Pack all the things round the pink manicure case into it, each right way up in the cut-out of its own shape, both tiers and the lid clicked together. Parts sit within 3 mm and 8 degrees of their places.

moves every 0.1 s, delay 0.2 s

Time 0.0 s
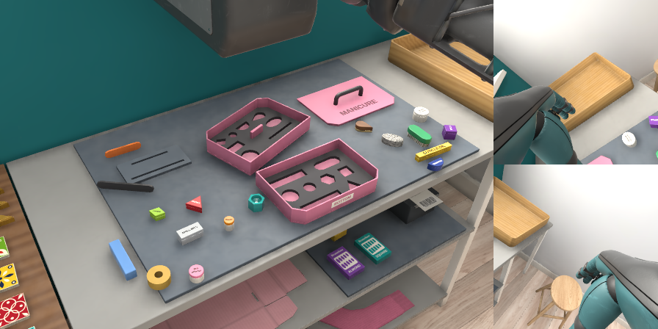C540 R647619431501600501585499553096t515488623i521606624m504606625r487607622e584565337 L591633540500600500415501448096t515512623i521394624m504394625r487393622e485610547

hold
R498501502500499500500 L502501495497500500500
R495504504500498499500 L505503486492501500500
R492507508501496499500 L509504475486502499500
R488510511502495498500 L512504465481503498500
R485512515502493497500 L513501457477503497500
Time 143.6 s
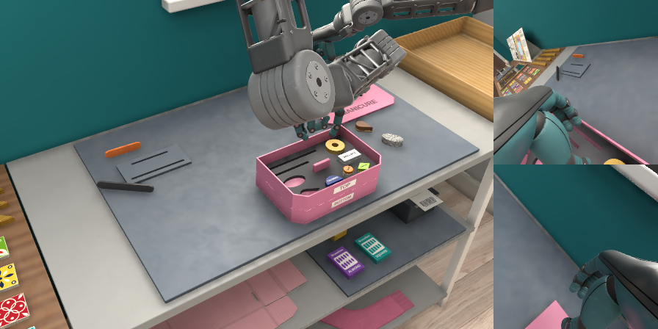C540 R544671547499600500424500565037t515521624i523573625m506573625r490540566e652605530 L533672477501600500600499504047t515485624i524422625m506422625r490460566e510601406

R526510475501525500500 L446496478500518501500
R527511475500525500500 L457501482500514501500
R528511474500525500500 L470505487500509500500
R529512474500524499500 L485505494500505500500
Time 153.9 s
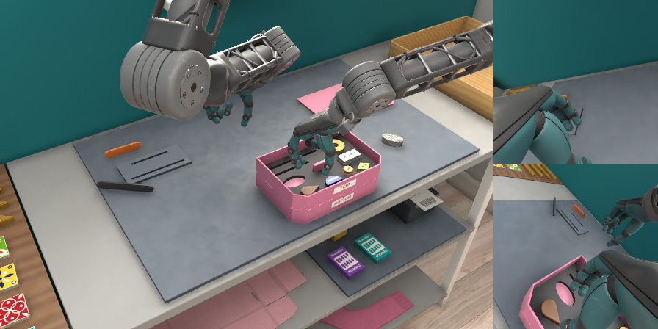C540 R533673453509599494421511561044t515517625i524577626m506577625r490540566e628602477 L487671490500600500595500468047t515485624i524422625m506422625r490460566e468597406

R541502539502528501500e528490510
R539503537503528501500
R539503537503528501500
R538503536503527501500
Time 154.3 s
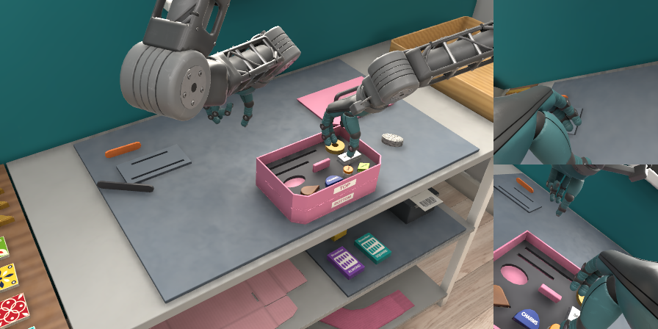C540 R549672469504600493449508586045t515517624i524577626m506577625r490540566e642597480 L487671490500600500595500468047t515485624i524422625m506422625r490460566e468597406

R539503536502527500500e518496516
R539503537502528500500e516498517
R539503538503528499500e515499519
R540504537503528499500e515498519
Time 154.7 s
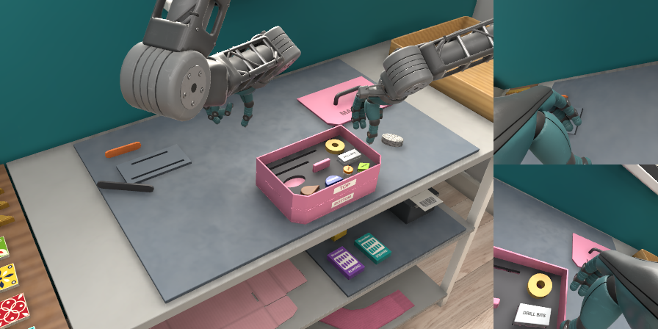C540 R565673484500600495486505599045t515517625i524577626m506577625r490540566e650593485 L487671490500600500595500468047t515485624i524422625m506422625r490460566e468597406

R539508538503527499500e514496516
R539514539502526499500e511494510
R532521530502522499500
R519526518501517499500
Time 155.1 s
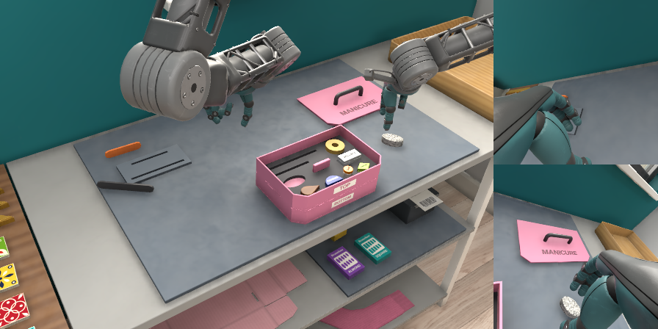C540 R581676500499600499524501597045t515517625i524577626m506577625r490540566e657592492 L487671490500600500595500468047t515485624i524422625m506422625r490460566e468597406

R507522507501511499500
R502511502
R501503500
hold
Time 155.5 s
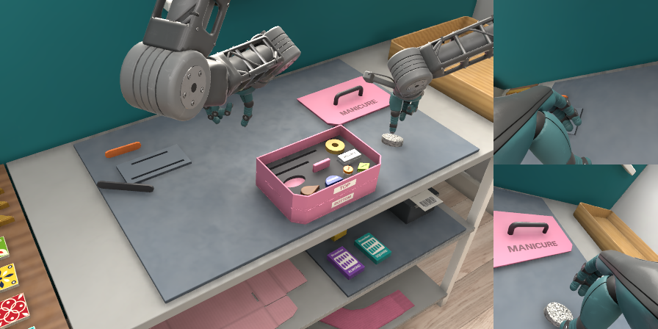C540 R588684507500600500545500589045t515517625i524577626m506577625r490540566e657593492 L487671490500600500595500468047t515485624i524422625m506422625r490460566e468597406

hold
R499512500500498500500
R500524501500497500500
R500529502500497500500
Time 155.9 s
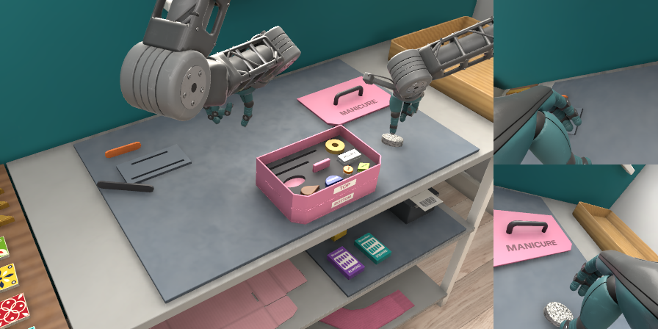C540 R588685507500600501545499589045t515517625i524577626m506577625r490540566e656593492 L487671490500600500595500468047t515485624i524422625m506422625r490460566e468597406

R500524500
R500514500
hold
hold
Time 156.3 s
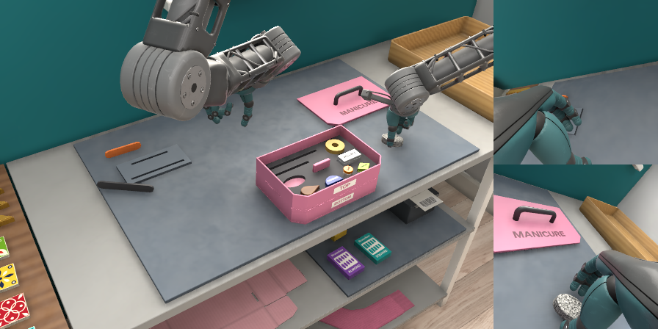C540 R589695507500600501542499591045t515517625i524577626m506577625r490540566e653597493 L487671490500600500595500468047t515485624i524422625m506422625r490460566e468597406

hold
Rt500507500i500494500m500494500
Rt500513500i500488500m500488500
Ri500488500m500488500
Rt500504499i500498499m500498499
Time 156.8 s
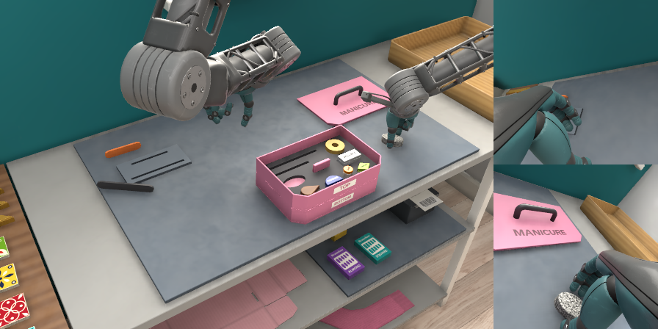C540 R589696508500600501542499591038t515520625i524574626m506574625r490540566e652597493 L487671490500600500595500468047t515485624i524422625m506422625r490460566e468597406

Rt501508498i500497499m500498499r500501498
Rt501513496i499495498m500496498r500500497
hold
Ri499493498m499494498r500500497
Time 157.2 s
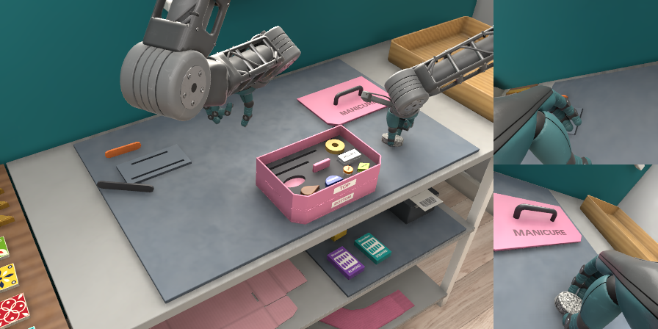C540 R589696508500600501542499591026t515527624i524568625m506568625r490540565e652597493 L487671490500600500595500468047t515485624i524422625m506422625r490460566e468597406

R500499500r500500497
R500496500
R500493500i499494499r500500497
R500491500
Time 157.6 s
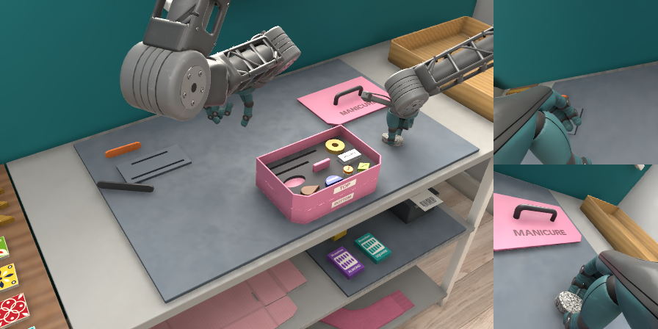C540 R589696508500600501542499591025t515528624i524567625m506568625r490540561e652597493 L487671490500600500595500468047t515485624i524422625m506422625r490460566e468597406

R500491500
R500494499r500501498e503499503
hold
hold
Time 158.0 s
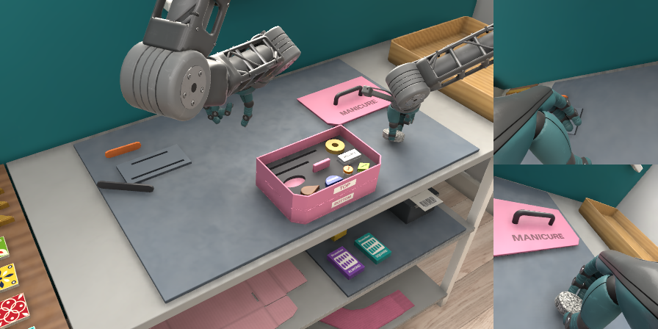C540 R588692508500600501542499591025t515528624i523567625m506568625r490540558e654596493 L487671490500600500595500468047t515485624i524422625m506422625r490460566e468597406

R500487501495498502500r500501499 L492494513
R499473501490495504500 L484490527
R494461498484491506500 L481496534
R484458491481488507500r499501499e523487528 L484506529
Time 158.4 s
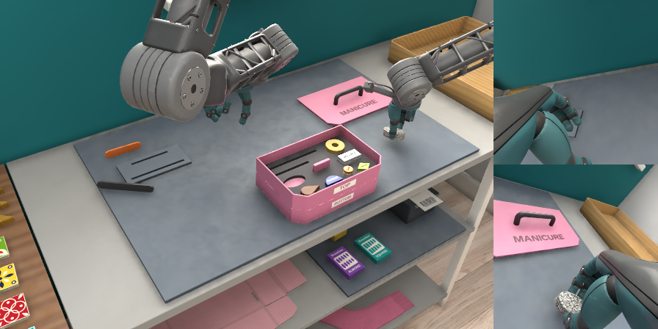C540 R588689507498600496540504592025t515528624i523567625m506568625r490542556e655595494 L485669493500600500595500468047t515485624i524422625m506422625r490460566e468597407

R470464479480485506500e508503527 L489508517
R460475472483483504500e492515511
R453486466487483503500e477523491
R452493463491482501500e468526481
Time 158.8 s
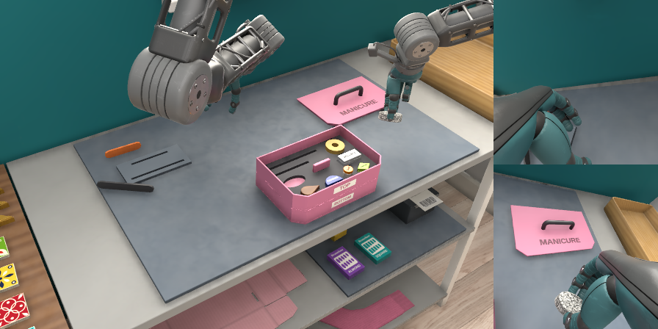C540 R580673501493595470522530593025t515528624i523567625m506568625r489543555e664590504 L480671503500600500595500468047t515485624i524422625m506422625r490460566e468603413

R451496463496482500500e461527478
R450496463499482500500e457525479
R450497462500482501500
R451497463501481501500
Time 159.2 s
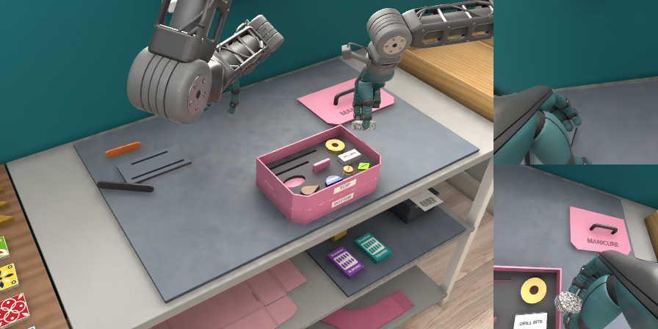C540 R560670486502592460498540592025t515528624i523567625m506568625r489543555e652600498 L480671503500600500595500468047t515485624i524422625m506422625r490460566e468603413

R451496462504482501500
R451497462507483502500e452514483
R452502461512483505500e452511487
R456509463516484507500e454508491
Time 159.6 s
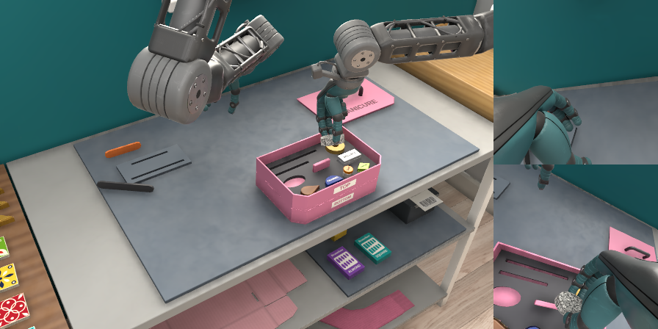C540 R540669470511593465474536590025t515528624i523567625m506568625r489543555e633608489 L480671503500600500595500468047t515485624i524422625m506422625r490460566e468603413

R467520470517486509500t500511497e461508498
R479528479516489509500e470509506
R491529490512492508500
R498524496508495506500
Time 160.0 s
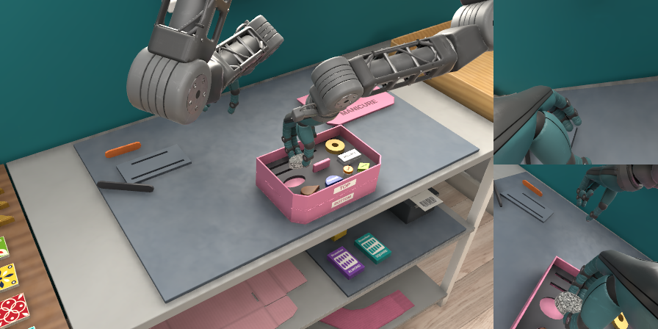C540 R524675457508599489453513587025t515528624i523567625m506568625r489543555e613612485 L479671503500600500595500468047t515485624i524422625m506422625r490460566e468603413

R501514499504497503500
hold
hold
R500501501499501501500
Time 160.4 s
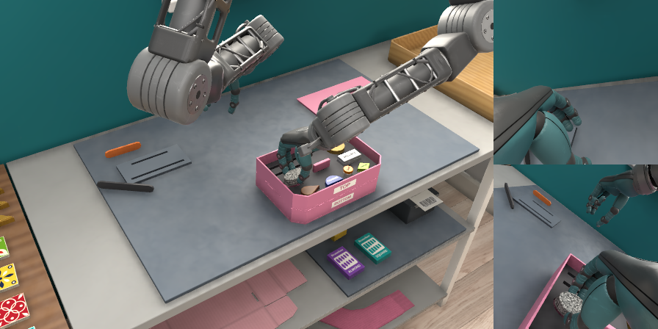C540 R522682456501600500446501584025t514528624i523567625m506568625r489543555e608614487 L480671503500600500595500468047t515485624i524422625m506422625r490460566e468603413

R501503500499502502500
R501504500
R500504500
R499505501
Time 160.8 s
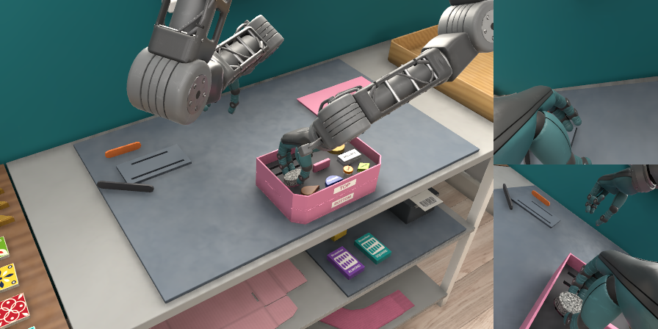C540 R522683456499600499448500585025t514528624i523567625m506568625r489543555e608614487 L480671503500600500595500468047t515485624i524422625m506422625r490460566e468603413

R500505500
R500503500
hold
hold
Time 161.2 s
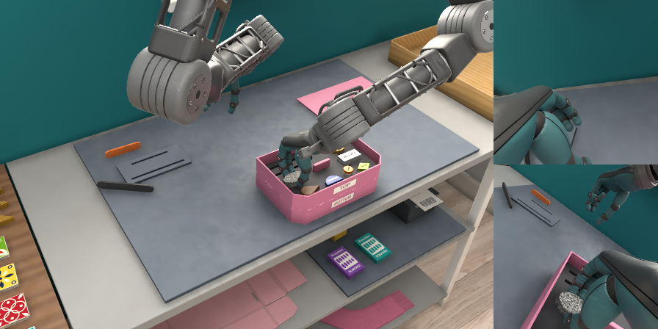C540 R522685456499600499448500585025t514528624i523567625m506568625r489543555e608614487 L480671503500600500595500468047t515485624i524422625m506422625r490460566e468603413

Rt500505499i500497499m500497499
Rt501500500i501500500m500499500
Rt500498500i500502500m500502500
Ri500502500
Rm500502500
R501502500
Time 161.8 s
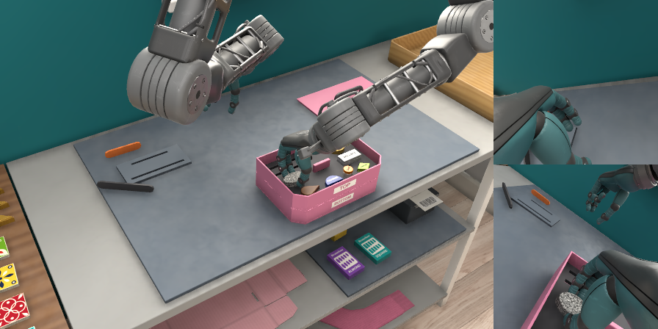C540 R522685456499600499448500585027t514526624i524567625m506568625r489543555e608614487 L480671503500600500595500468047t515485624i524422625m506422625r490460566e468603413

R501501500t500499500
R501499500i500502500
R501495500
R500488500r500500501
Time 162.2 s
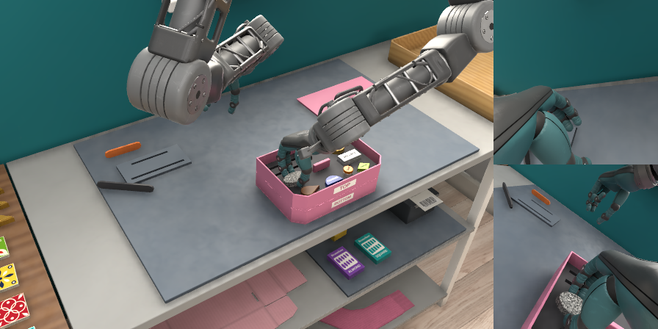C540 R522685456499600499448500585028t514525624i523569625m506570625r489543555e608614487 L480671503500600500595500468047t515485624i524422625m506422625r490460566e468603413

R500484500t501499500r500498505
R500482500t501498501r501497506
R500486500r501498507
Rr500499506
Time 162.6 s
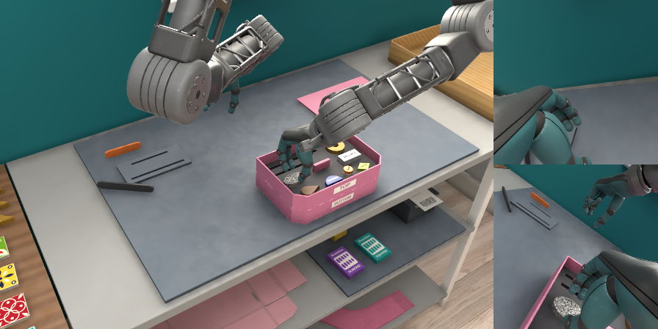C540 R522680456499600499448501585030t515525624i523570625m506570625r489541558e609614487 L480671503500600500595500468047t515485624i524422625m506422625r490460566e468603413

R500498500r500500504
Rm501501501
R500500500
L500493500
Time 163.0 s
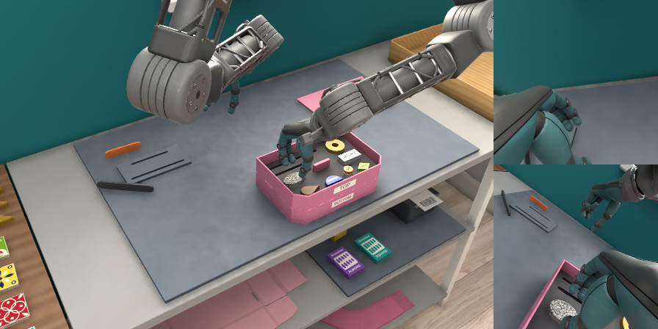C540 R522677456499600499448500585032t515523624i523570625m506570625r490540565e610614487 L480671503500600500595500468047t515485624i524422625m506422625r490460566e468603413

Rr500500501 L500480500
L500471500
L500470500e494495498
L500478500e494496500
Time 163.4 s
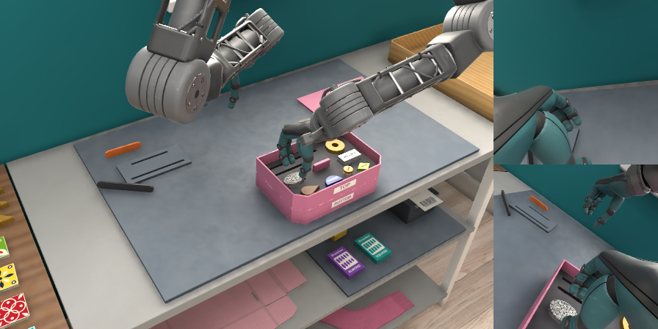C540 R522677456499600499448500585032t515523625i523570625m507571626r490540566e610614487 L480665503500600500595500468047t515485624i524422625m506422625r490460566e468602413

L500489500e497498500
hold
hold
hold
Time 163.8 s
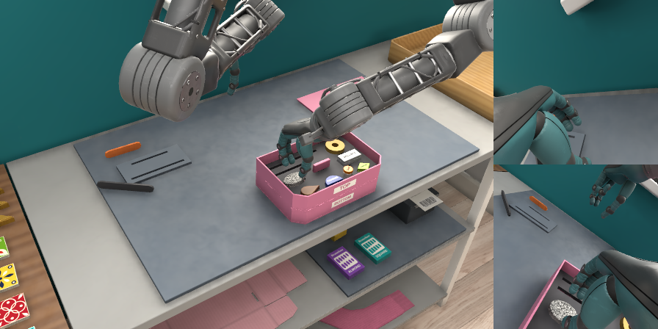C540 R522677456499600499448500585032t515523625i523570625m507571626r490540566e610613487 L480658503500600500595500468047t515485624i524422625m506422625r490460566e466601412

hold
L499502500
L498503499499500499500
L496505498497501497500e502500498
L494507498495502496500e503500497
L492509497494503495500e504499496
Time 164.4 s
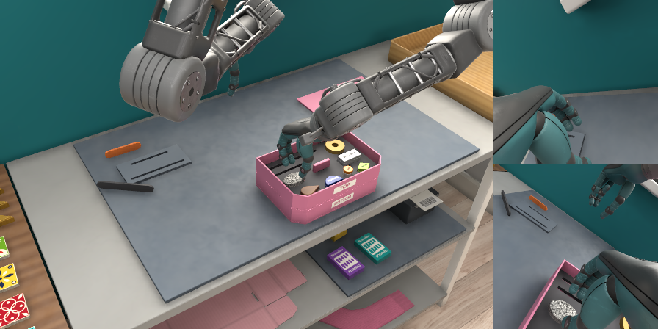C540 R522677456499600499448500585032t515523625i523570625m507571626r490540566e610613487 L479659503500600500595499468047t515485624i524422625m506422625r490460566e466601412

L490510496494503495500e504498495
L489511494494503493500e504497494
L487512493494503492500e505497494
L485511493494504491500e505496493
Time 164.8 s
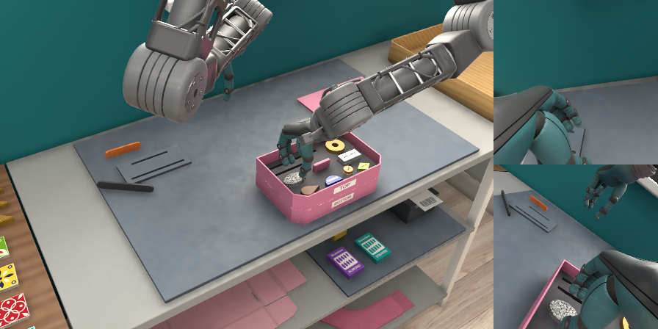C540 R522677456499600499448500585032t515523625i523570625m507571626r490540566e610613487 L477662501507599492593491465047t515485624i524422625m506422625r490460566e467600411

L483511492494504490500e506496493
L482510490495505489500e507495492
L481509488495508488500e509495491
L483508486495512487500e510495491
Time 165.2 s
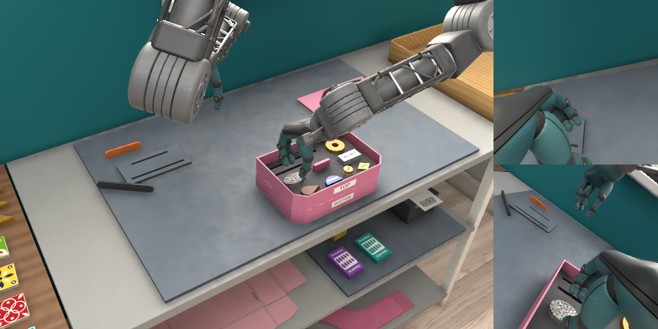C540 R522677456499600499448500585032t515523625i523570625m507571626r490540566e610614487 L471667498519597483589476462047t515485624i524422625m506422625r490460566e469599408

L485507484496514487500e510496492
L488505484497516488500e511497492
L489504483498518489500e511497493
L490502484500520490500e511497494
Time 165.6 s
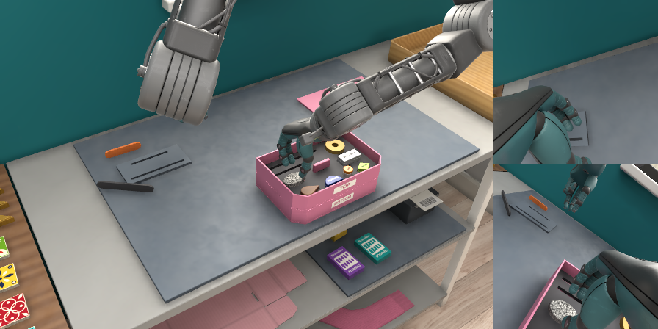C540 R522677456499600499448500585032t515523625i523570625m507571626r490540566e610613487 L465670492532591472577458451047t515485624i524422625m506422625r490460566e473597404

L489501484503520490500e511497494
L488500484505519491500e512497493
L487499484506519492500e512497494
L486497484508519494500e512496494
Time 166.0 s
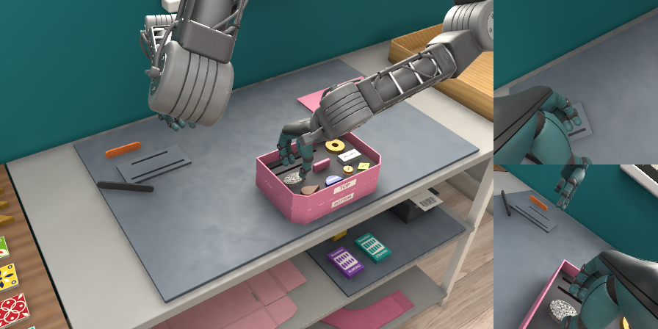C540 R522677456499600499448500585032t515523625i523570625m507571626r490540566e610613487 L460671485536585463554448433047t515485624i524422625m506422625r490460566e478596401

L485496485510518495500e512496494
L483495485511517497500e512496494
L482494485512516499500e512496495
L481493485513515501500e511495494
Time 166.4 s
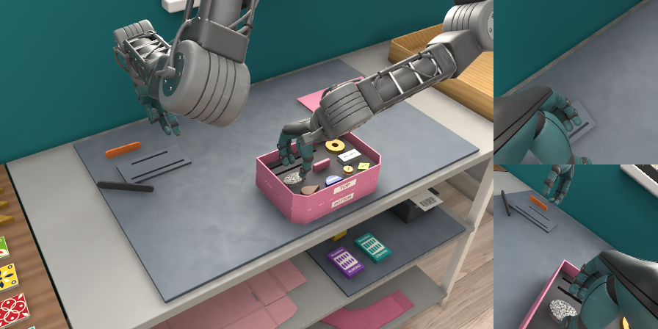C540 R522677456499600499448500585032t515523625i523570625m507571626r490540566e610613487 L454670479534586463529453417047t515485624i524422625m506422625r490460566e483594399

L480493485513514502500e511495494
L479492486513512504500e510496495
L480491486513511505500e510495495
L480491486512510506500e509495495
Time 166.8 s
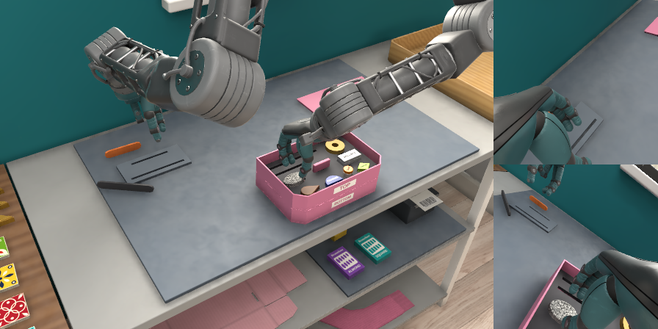C540 R522677456499600499448500585032t515523625i523570625m507571626r490540566e610614487 L446667473526592472510468406047t515485624i524422625m506422625r490460566e487592396

L481490486511509507500e509495496
L482491488510507508500
L483491489509506508500
L485492489507505507500
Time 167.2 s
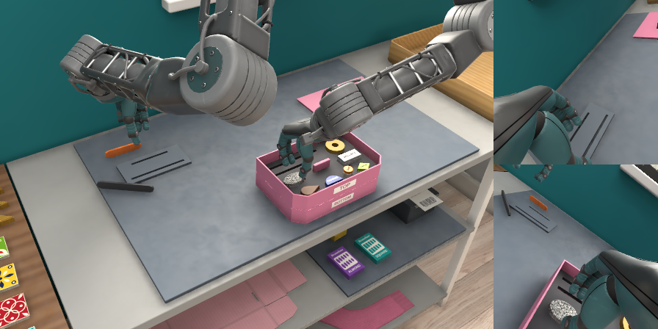C540 R522677456499600499448500585032t515523625i523570625m507571626r490540566e610613487 L438663468515598485498486401047t515485624i524422625m506422625r490460566e491590395

L486492490506505506500
L489493492505504506500
L491495494504503505500
L494496496503501504500
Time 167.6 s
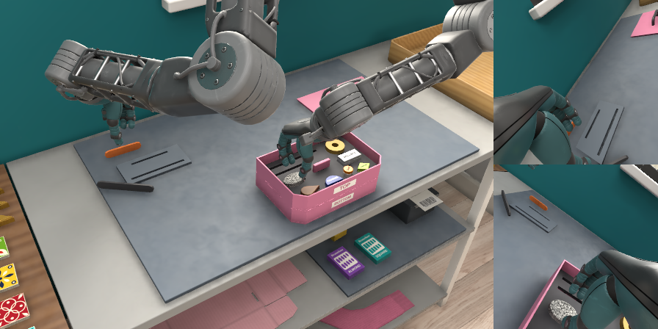C540 R522677456499600499448500585032t515523625i523570625m507571626r490540566e610613487 L431660464505600496491496401047t515485624i524422625m506422625r490460566e494589393

L496498497
hold
hold
hold
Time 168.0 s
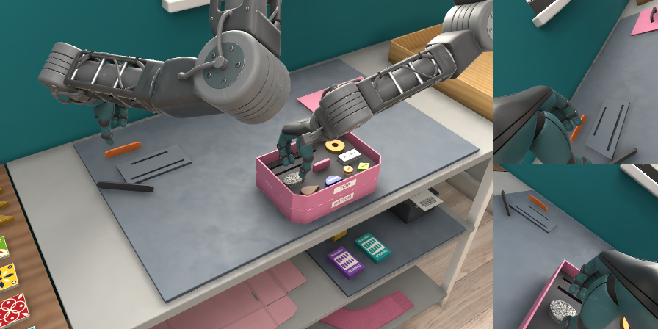C540 R522677456499600499448500585032t515523625i523570625m507571626r490540566e610613487 L428658463499600500488500401047t515485624i524422625m506422625r490460566e495588393

L500508500500501500500t500489500i500511500m500510500e503508506
L500520501t500488500i500512500m500512500e506517513
L501539501t500489500i500512500m500512500e504522517
L501553501t500495500m500505500
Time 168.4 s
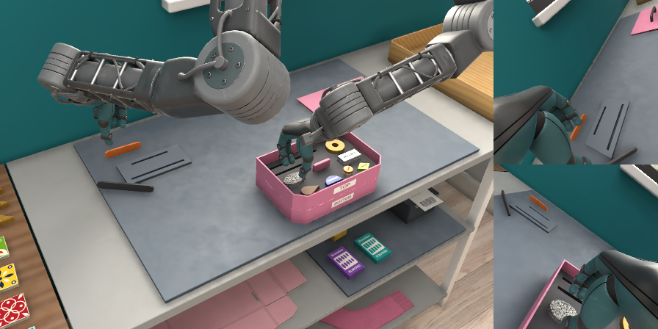C540 R522677456499600499448500585032t515523625i523570625m507571626r490540566e610613487 L427659462499600500488500401043t515483624i524425625m506425625r490460566e496589394

L500552500m500503500
L499539500t500497500
L500521500t500498499i499502499m500502499
L500508500t501493499i499504499m500504499r500500498
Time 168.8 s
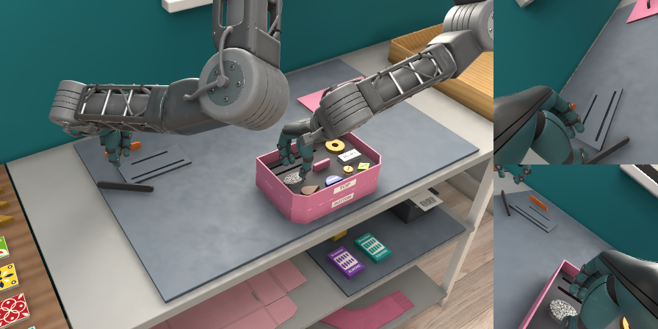C540 R522677456499600499448500585032t515523625i523570625m507571626r490540566e610614487 L427677462499600500488500401021t515472624i524436625m506436625r490460566e495598401

Lt500499500i500501500m500501500r500500501
Lt500495499i500502500m500502500r500500499
L500501500t499502501i500498501m500498501r500500501
L500512499
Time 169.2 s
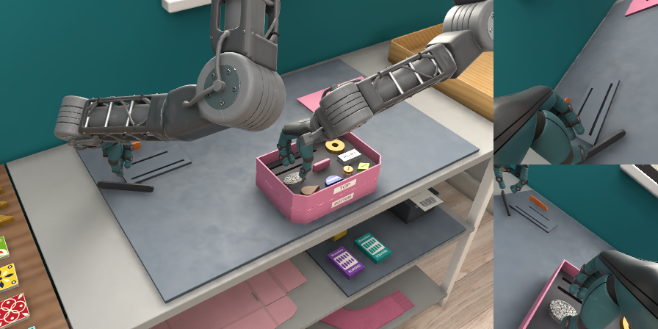C540 R522677456499600499448500585032t515523625i523570625m507571626r490540566e610613487 L427683462499600500488500401013t516467624i523439625m506439625r490460565e495600403

L500523499
L500527500t500501500
L500524501
L500514500
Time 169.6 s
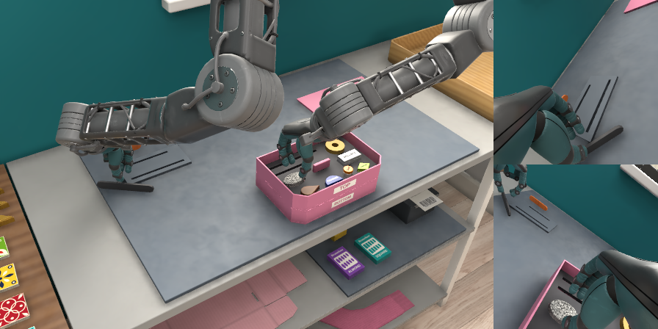C540 R522677456499600499448500585032t515523625i523570625m507571626r490540566e610613487 L427688462499600500488500401017t515469624i523438626m506437625r490460566e494601404

L500505500
hold
hold
L500500500t500495500i500506500m500505500
